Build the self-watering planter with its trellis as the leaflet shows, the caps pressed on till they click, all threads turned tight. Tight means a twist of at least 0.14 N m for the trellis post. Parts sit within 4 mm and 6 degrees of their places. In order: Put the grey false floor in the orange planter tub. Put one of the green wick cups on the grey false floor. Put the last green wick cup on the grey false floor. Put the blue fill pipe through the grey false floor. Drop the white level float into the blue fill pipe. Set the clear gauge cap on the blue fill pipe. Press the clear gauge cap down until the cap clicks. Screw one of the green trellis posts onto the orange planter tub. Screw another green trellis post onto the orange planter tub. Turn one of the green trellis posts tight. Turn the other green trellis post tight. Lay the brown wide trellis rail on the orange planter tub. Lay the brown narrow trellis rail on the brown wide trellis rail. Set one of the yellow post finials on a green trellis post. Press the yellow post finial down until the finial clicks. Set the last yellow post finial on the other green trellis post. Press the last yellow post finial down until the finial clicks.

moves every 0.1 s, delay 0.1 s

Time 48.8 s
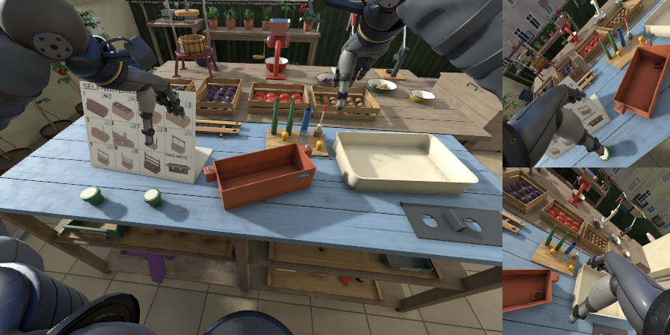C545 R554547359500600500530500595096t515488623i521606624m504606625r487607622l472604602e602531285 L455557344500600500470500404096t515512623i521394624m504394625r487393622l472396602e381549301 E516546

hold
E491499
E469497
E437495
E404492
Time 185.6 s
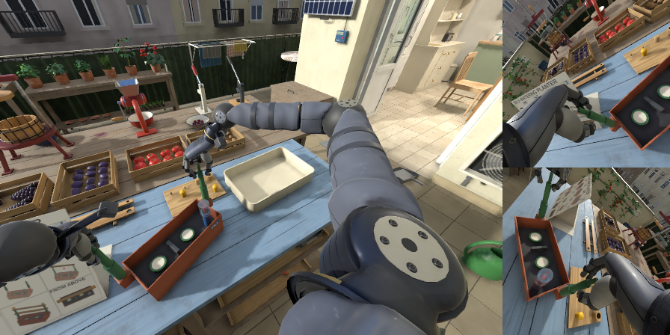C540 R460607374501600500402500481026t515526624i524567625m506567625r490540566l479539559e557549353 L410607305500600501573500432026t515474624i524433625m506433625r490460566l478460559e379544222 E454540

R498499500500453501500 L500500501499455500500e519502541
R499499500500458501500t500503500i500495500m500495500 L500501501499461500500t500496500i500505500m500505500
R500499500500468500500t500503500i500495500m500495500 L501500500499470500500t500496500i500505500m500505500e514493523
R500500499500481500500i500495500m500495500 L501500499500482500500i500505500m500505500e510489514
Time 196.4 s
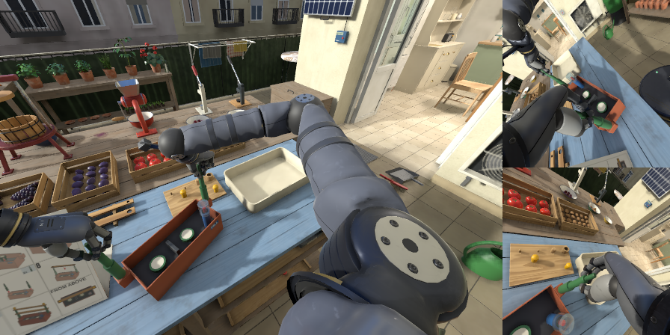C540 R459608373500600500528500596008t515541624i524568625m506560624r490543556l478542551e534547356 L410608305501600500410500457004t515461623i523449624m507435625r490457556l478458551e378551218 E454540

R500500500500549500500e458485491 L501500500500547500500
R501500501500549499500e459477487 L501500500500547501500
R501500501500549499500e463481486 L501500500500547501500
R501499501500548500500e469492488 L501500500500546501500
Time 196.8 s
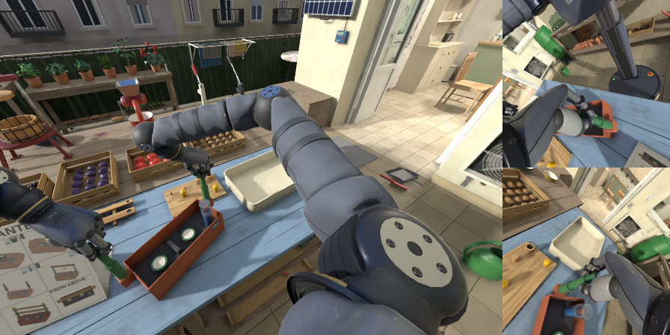C540 R459608373500600500586499551008t515542624i523568625m506560624r490543556l478542551e516541352 L410607306501600500404501528003t515461623i523450624m506436625r490457556l478458551e386553237 E454540

R500499501500540500500e477497490 L501500500500539501500
R500499501500530500500t502512495m500497499e484498492 L501499499500529501500t498488496i500500501m500510496
R501499499500517500500t501505499i500497500m500499500 L500499499500517501500t499495498i500500501m500504498
R501499499500506500500t500499500i500501500m500501500 Lt500501500i500500499m500499500
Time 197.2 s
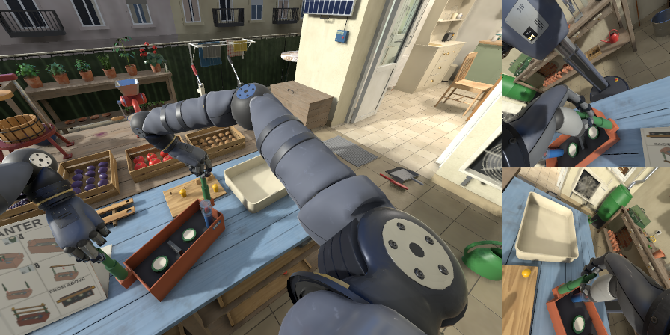C540 R459608373501600500600499498008t515541624i523568625m506561624r490543556l478542551e504538348 L410607305501600500431500572004t515462624i523450624m506436625r490457556l478458551e395552248 E454540

Rt500498500i500502500m500502500 Lt500502500i500498499m500498500
Rt500497500i500503500m500503500 L500500499t500503500i500496500m500497500
Rt500497500i500504500m500504500 Lt500503500i500495501m500496500
Rt500490500i500504500m500504500r500499504l500499503 Lt500508500i501488501m500495500r500500503l501502502
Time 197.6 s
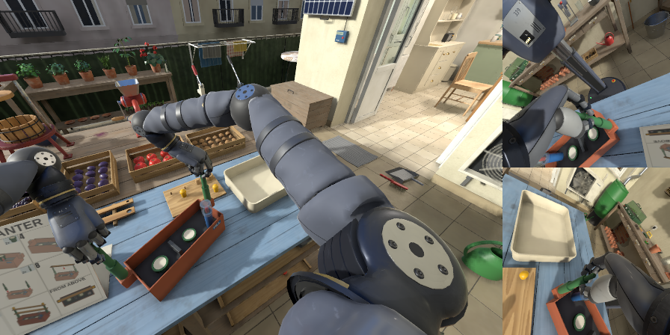C540 R459607374501600500600499496014t514538624i524571625m506563625r490543556l478542551e504539348 L410607306500600500432500574009t515465624i523447624m506433625r490457556l478458551e396552250 E454540

Rt501490500i500501500r500499503 Lt500508500i501488501m500498500r500501504l500501503
Rt501492500i500498500r500498506l501498506 Li500490501m501502500r500503504l500502506
Rt500496500i500496500r500499504l500499504 Lr500502505
Ri500495501m500501501l500500503 Lr500500504l500500503
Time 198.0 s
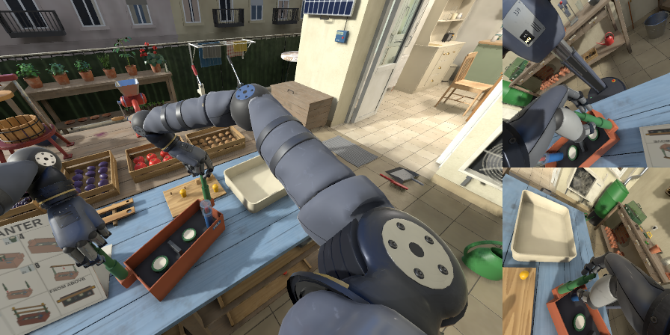C540 R459607374501600500600499496026t515528624i524572625m506567625r490541561l478540556e504539348 L410607306500600500432500573025t515473624i524434625m506431625r490460561l478460556e396552250 E454540

R500500500500492500500t500498501r500500502l500500502 L500500499500492500500t500501501i500499500m500501500r500499503l501500502
R500500500500481500500i500497500r500500502 L500500499500482500500r500500502
R500500499500468501500r500500502 L500500499500470500500r500500502
R500499498500457501500r500500502l501500501e520484505 L499500499500459500500l500500501e478501470
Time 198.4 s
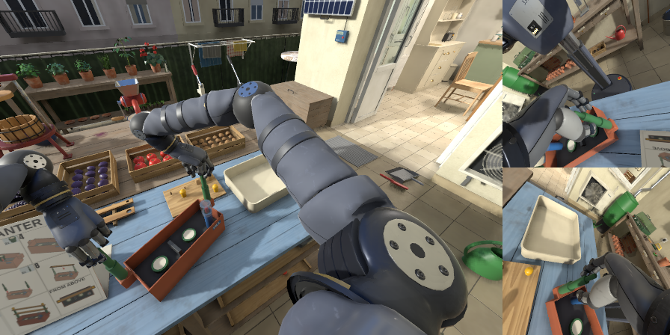C540 R459608374500600500599500516027t515526625i524568626m506568625r490541564l478540558e505537348 L410607305500600500419500559026t515474625i523433625m506432625r490460565l479461559e394553247 E454540

R500499498500452500500 L499499499500454500500r500500501
R501499499500452500500l501500501e528484505 L500498499500453500500
R501500499500452500500i500498500r500500501 L500499499501453499500e478497456
R500500499500451500500e540500509 L500499500501453500500m500502499
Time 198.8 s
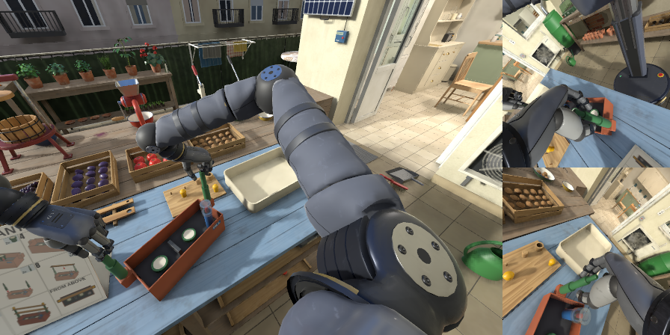C540 R459607373500600500563500578027t515526625i524567625m506568626r490541565l479539559e516531351 L410607305500600499400500494026t515474625i523433625m507431626r490460566l478461559e384553233 E454540

R500500500500451500500i499500500 L500500500501453500500
R501500501500452500500i500501500 L500500499501454500500m500503499e490483463
R501500500500456500500e545511505 L500499499501457500500
R502500499500460500500 L500499499501462500500e499471482
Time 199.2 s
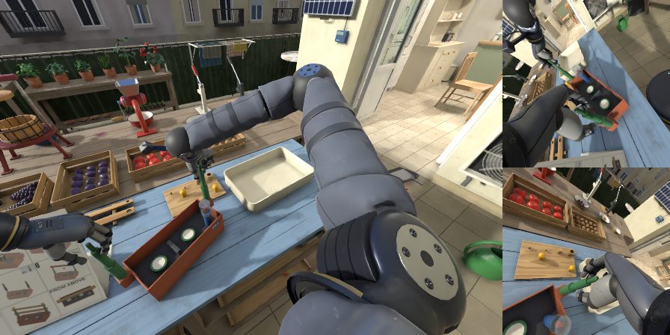C540 R459608373501600500493500600027t515526625i524567626m506568626r490541566l479539559e534531353 L410607305500600499428499431026t515474625i523433625m507432625r490460566l478461559e377548215 E454540

R502500501499463500500 L501500499500465500500
R500500501499467501500 L500500500500468500500m499503500e506464497
R500500501500470501500 L500500500500471499500
R501500500500470500500 L501500499500471499500e504485502
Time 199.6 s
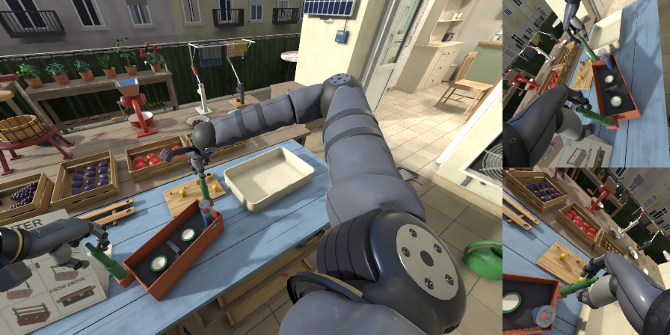C540 R459608373500600500443500582027t515526625i524568626m506568626r490541566l479539559e550536353 L410607305500600500472500404025t515474625i524432625m506434625r490460566l478461559e378534210 E454540

R500500500500469500500 L501500499500470500500m500500499e498507500
R500500500500468500500 L500500500500469500500m500500499e495523502
R500500500500468500500 L498500500500468500500e496523506
R500500501500468500500e506509500 L498500500500469500500i500501500m501500500
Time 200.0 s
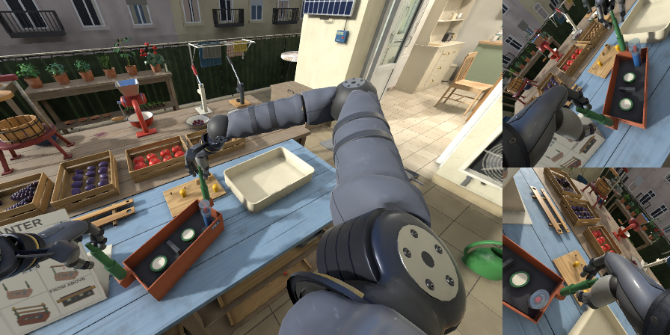C540 R460607373500600500411500546027t515526625i524568626m506568626r490541566l479539559e558537352 L410607305501600500517500401026t515474625i524432625m506433625r490460566l478461559e378535211 E454540

R500500501500468500500e504519502 L500500501500470500500
R501500501500468500500e498527504 L501500501500469500500i500502500m500499501
R501500501500464500500e492531505 L501500501499466500500
R500501500500459500500 L501500500499462500500
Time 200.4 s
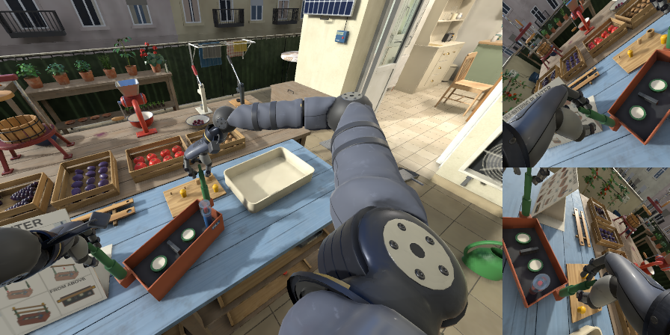C540 R460607374501600500400501499027t515526625i524568626m506568626r490541566l479539559e559545353 L410607305501600500560500420026t515474625i524433625m506433625r490460566l478461559e379538219 E454540

R499501500499456500500t500507500i500494500m500494500 L500500501500459500500t500494500i500506500m500505500
R499499500500453500500 L500500501500456500500
R499499500500456501500t500507500i500494500m500494500 L500500500499459500500t500494500i500506500m500506500
R499499500500466501500t500501500i500494500m500494500 L500501500499468500500t500494500i500506500m500506500e515502526
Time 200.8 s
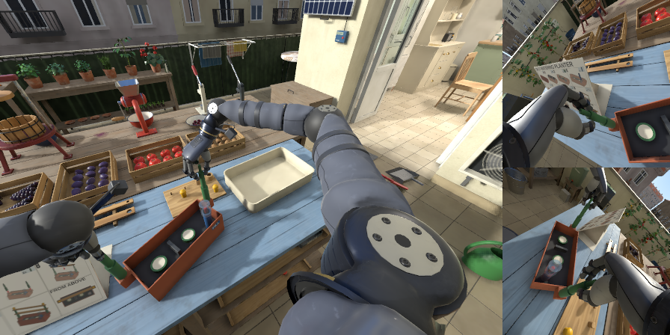C540 R460608374500600500422500437017t515530625i524562626m506562626r490541566l479539559e548553355 L410607305501600501596500472016t515469625i524438626m506437626r490460566l478461559e385539234 E454540

R499499499500479500500t500500499i500494500m500494500 L501500500499480500500t500499500i500501500m500506500
R499499499501491499500i500494500m500497500 L501500499500491500500m500506499
Ri500493499m500500499 L500501499500498500500m500506499
Rt499504499i500497499m500498499 Lm500505500
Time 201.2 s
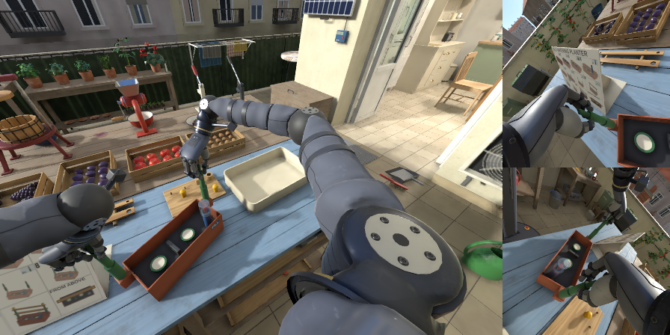C540 R460607374500600500442500419012t516529625i524555626m506558626r490541566l479539559e538555356 L411607305500600500600500497011t514468625i524439626m506444625r490460566l478461559e390540241 E454540

R500500500500500500500t499510498i499498499m500494498r500500499l500500499 Lm500505500
Rt500515496i498497498m500492497r500500497l500500497 Lt501492498i499505499m500500499
Ri498496498 Lt501487497i499507498m500501498r500500497l501500498
Rt500513497r500500497l501500497 Lt502486496i499508498m500503497
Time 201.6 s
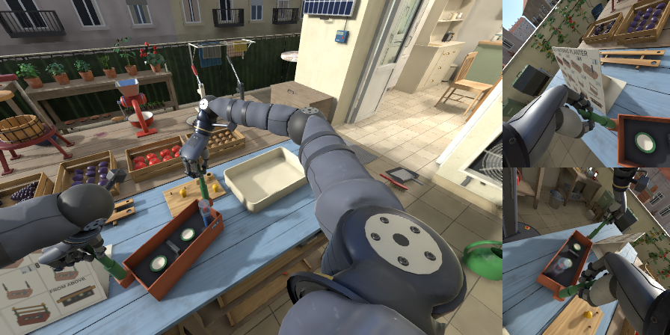C540 R460608374500600500442500419009t516531625i523553625m506558626r490541564l479540558e537555356 L411607305500600500600500497009t514467625i524439626m506447625r490460566l478461559e390540241 E454540

Rt499512497r500500497 Lt502488497i499507498r500500497l501500497
R500500500500506500500t499511497l501501498 L499500500500505500500t502490497r500500497
R500500500500516500500i500497499r500500497l500500498 L499500500500515500500m500502499l501500498
R500500500500528500500l500500498e529494499 L500500499500527500500r500500497l500500498
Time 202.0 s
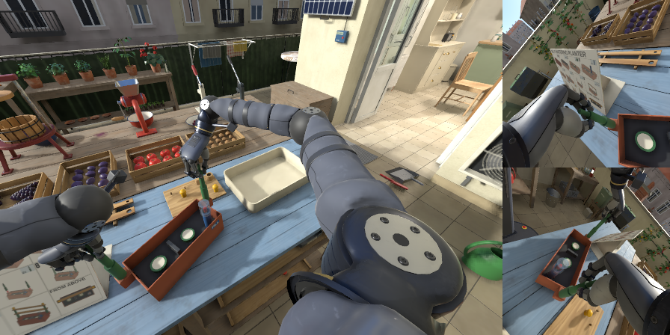C540 R460608374500600500436500423009t516532625i523553625m506558626r490540561l479540555e539555356 L410607305500600500600500491007t514466625i525439626m506447624r490460562l479461556e389540240 E454540

R500500500501540500500t500510497r500501497l500500498 L500500499500538500500l500500498
R501500499501545500500t500511497l500501498 L500500499500543500500t501491497r500499497l500500498
R501500499500543500500t500512497m499491497r500501498e532489494 L500500499500542500500t500490497i498509497l500499498e484498463
R501500499500541500500t501513496i499496499m499490496r500501498l500501499 L500500499501539500500t500489497m499503499r500499498l500499498
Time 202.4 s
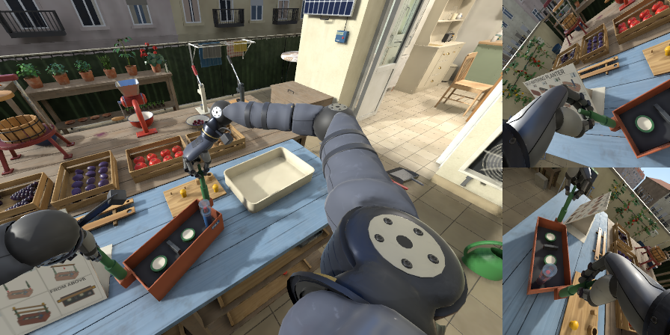C540 R460608374501600501404501472009t515532625i524553625m507559626r490541558l479541552e553552354 L410607305500600499579500438007t515465624i525438626m507447624r490459558l479460553e383539229 E454540

R501500500500539500500t501514496l500501499 L500500499501536499500t500488496i498510497
R501500499500536500500r499501499e510489497 L500500499500534499500r499499499l500499499e493500474
R501500499500535500500t501513496i499496498r499501499 L500500499500533500500i498511496m500501499r499499499l500499499
R501501499500536500500t501511497i499497499e496489500 L500500499500533500500
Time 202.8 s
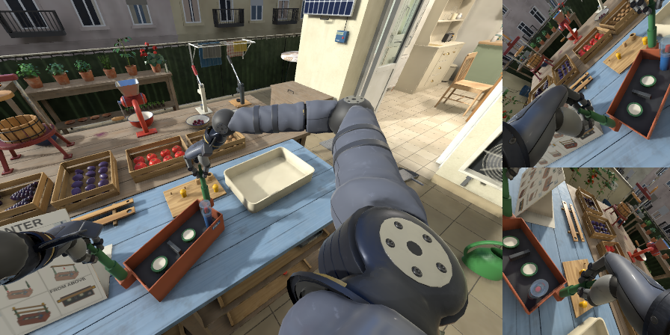C540 R460607373500600500404500528008t515532625i523553625m506559626r490542556l478542551e560547352 L410607305500600500535500406005t515464624i525438626m506449624r490458557l478459552e378539216 E454540

R500500500500536500500t501509497i499498499m500491496 L499500499500534499500e499493487
R500500500501535500500t501510497 L499500499500533499500
R500500500501534500500t501509497 L498500500500531500500
R500500500500533500500i500498499 L498500500500531500500e498509498
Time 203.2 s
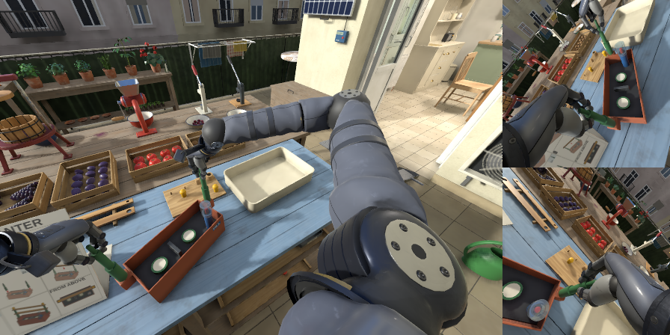C540 R460607373500600501432500573009t516532625i523553625m507558626r490543556l478542551e557544353 L410607305500600500485500401005t515464624i525438626m506449623r490458556l478459551e377537210 E454540

R499500500500534500500 L498500499500532499500
R499500499500536500500e467493503 L498500499500534499500
R499500499500538500500 L499500499499536499500t500490497m500500501r500499499
R499500500500542499500t501511497 L499500499499540500500e503522521
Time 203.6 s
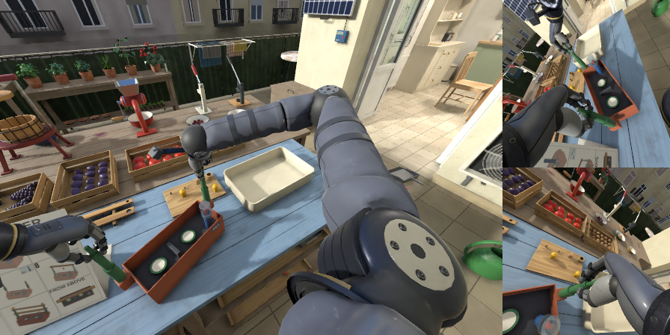C540 R459607373500600500478500598009t516531624i524552624m507558626r490543556l478542551e546542355 L410607305500600500439500421005t515464624i525437626m506449623r490458556l478459551e376544210 E454540

R499500500500547499500 L500500500500545500500
R499500500500549500500t501513497 L500500500499547499500e511512538
R499500500500549500500t501514496i499498499m499491496e460505495 L500500500499547500500t500492497m500499500
R499500500500549500500t501515496e459494491 L500500501500547500500t500494498
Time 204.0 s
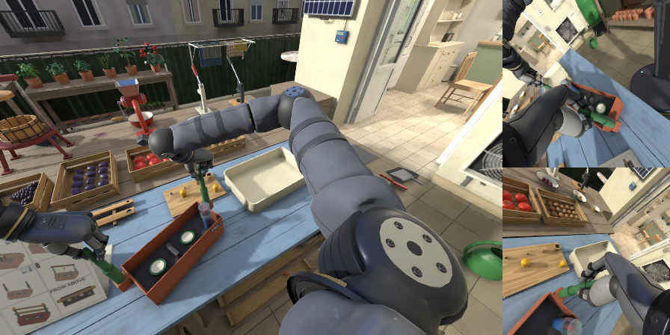C540 R459608373500600500547500588009t516531625i524552624m507558626r490543556l478542551e528542355 L410608305500600500403500476005t514464624i525438626m506449624r490457556l478458551e379553223 E454540

R499500500500549500500e461486488 L500500501500547500500
R499500501500549500500t501514496e462485486 L500500500500547500500i497511497m501498501
R499500501500548500500i499497499e469494488 L500500500500546501500t501491498m501499501
R499500501500540500500 L500500500500538501500t501493498i498510497m500498501
